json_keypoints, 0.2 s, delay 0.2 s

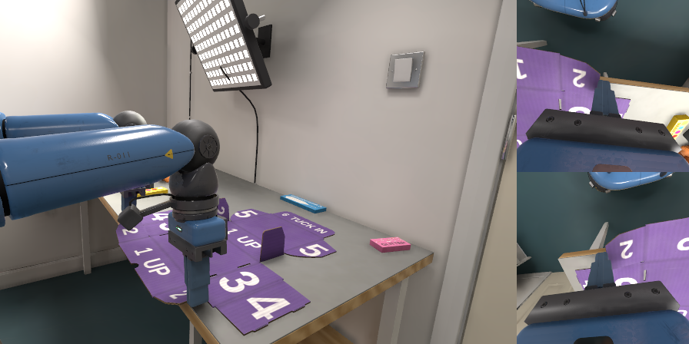R 398 -186 33, 0 -11 -99, 1 99 -11, 0. L 399 188 31, 0 11 -99, 0 99 11, 0. Base. Camera 210 -548 311, 61 76 -20, 79 -61 7
{"right": {"points": [398.2, -172.2, 152.7, 398.4, -195.6, 34.6, 398.6, -175.7, 32.3]}, "left": {"points": [399.3, 175.2, 150.5, 398.9, 198.1, 32.3, 398.9, 178.2, 30.2]}, "base": [0.0, 0.0, 0.000]}

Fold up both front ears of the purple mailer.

{"right": {"points": [398.9, -179.6, 139.1, 399.1, -202.1, 20.8, 399.2, -182.3, 18.7]}, "left": {"points": [400.2, 182.9, 138.1, 399.7, 205.1, 19.7, 399.7, 184.9, 17.7]}, "base": [-0.1, 0.1, 0.000]}
